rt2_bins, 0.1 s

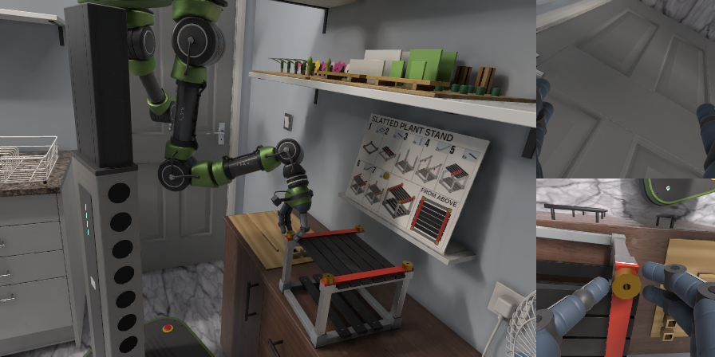R 245 -479 1010, 1 9 -100, 16 98 10, 29, tips 0 -24 145, 12 23 147, -12 22 146. L 531 686 1110, 33 34 -88, -94 6 -33, 126, tips 0 75 145, 12 -74 147, -12 -74 147. Base. Camera -440 -1066 1471, 66 68 -32, 73 -67 8

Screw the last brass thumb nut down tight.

0 128 127 128 127 127 149 213 128 128 128 128 128 128 128 128 128 128 128 128 128 128 128 0 128 128 128 128 128 128 128 128 128 128 128 128
